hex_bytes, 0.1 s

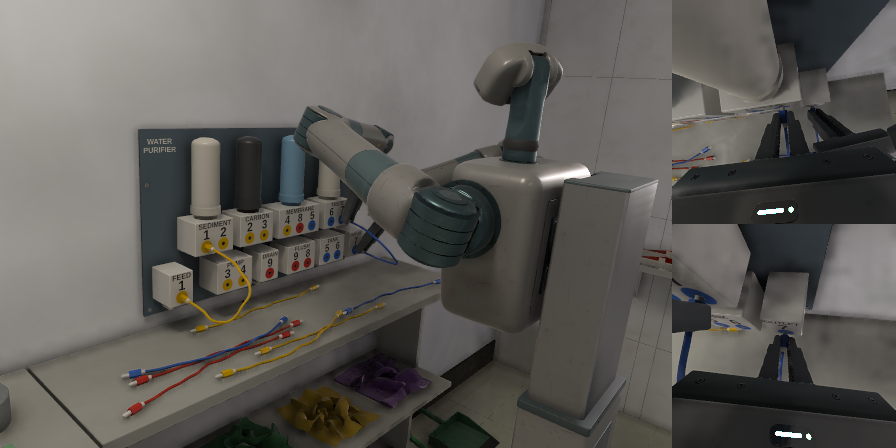R 114 480 1600, -50 85 19, 64 21 74, 14. L 60 370 1542, -26 94 24, 68 0 74, 14. Camera 590, 2 25 97, 100 -6 0

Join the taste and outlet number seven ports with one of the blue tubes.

8338098177FC81E7F2FF08397F681380B81F7FAFFA
